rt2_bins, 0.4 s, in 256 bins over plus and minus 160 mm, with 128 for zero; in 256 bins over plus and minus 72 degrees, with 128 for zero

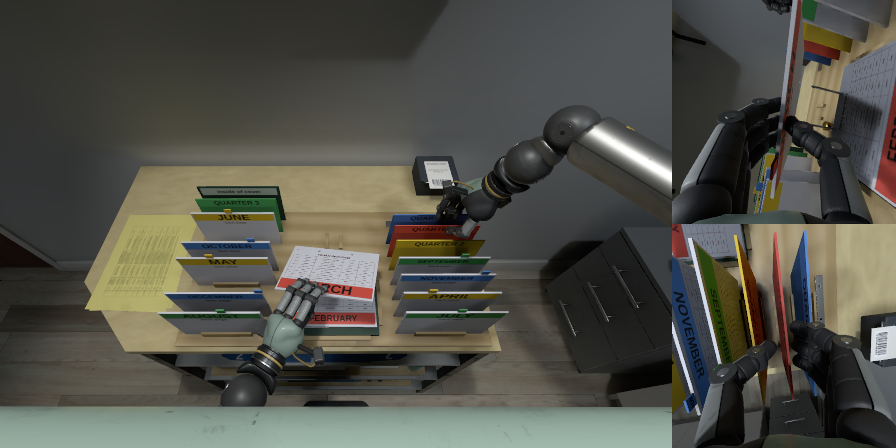R 559 -271 178, 11 29 -95, 99 -3 11, 17, tips 0 -18 145, 23 16 146, 0 16 146, -23 17 146. L 395 47 160, 88 -47 -6, -13 -12 -98, 0, tips 0 8 144, 23 -7 146, 0 -7 146, -23 -6 146. Base. Head 0 55. Camera 126 -1 793, 57 0 -82, 0 -100 0

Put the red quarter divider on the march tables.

0 128 128 128 128 128 128 220 128 128 128 128 128 128 128 128 128 128 128 128 113 116 105 131 107 143 255 128 128 128 128 128 128 128 128 128 128 128 128 128 128 128 128 128
